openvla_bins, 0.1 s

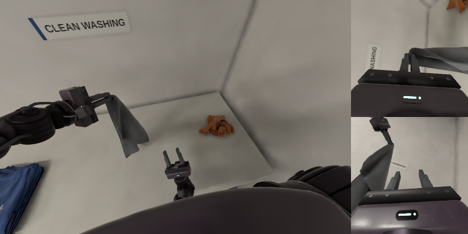R -19 158 596, -32 -92 -24, 93 -27 -23, 50. L -246 -71 471, 36 -43 82, 13 90 42, 5. Base. Head -15 52. Camera 1644, 0 -61 -79

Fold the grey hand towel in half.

121 128 126 116 131 129 116 128 128 128 128 128 128 17 128 128 128 128 128
